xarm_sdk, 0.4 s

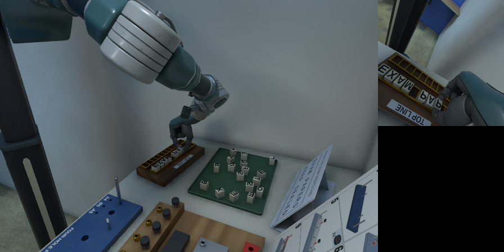R 327 -258 50, 1 1 -100, -34 94 0, 7, tips 15 31 124, 15 61 125, 6 45 63, -10 43 56, -22 42 51. Base. Camera -39 -849 439, 51 76 -41, 82 -57 -2
arm.set_servo_cartesian([327.4, -258.2, 49.6, 179.7, 0.9, -160.2])
arm.set_gripper_position(60)
arm.move_thumb(15.2, 31.4, 123.7)
arm.move_index(15.5, 61.3, 125.4)
arm.move_middle(6.4, 45.2, 62.6)
arm.move_ring(-10.0, 43.3, 55.8)
arm.move_little(-21.9, 42.0, 50.6)
base.move(0.0, 0.0, 0.0)

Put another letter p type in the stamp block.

arm.set_servo_cartesian([327.5, -258.2, 47.6, 179.8, 0.9, -160.2])
arm.set_gripper_position(0)
arm.move_thumb(15.2, 32.4, 123.3)
arm.move_index(15.6, 60.3, 124.9)
arm.move_middle(6.3, 45.4, 63.1)
arm.move_ring(-10.1, 43.5, 55.7)
arm.move_little(-21.2, 41.2, 51.3)
base.move(0.0, 0.1, 0.0)
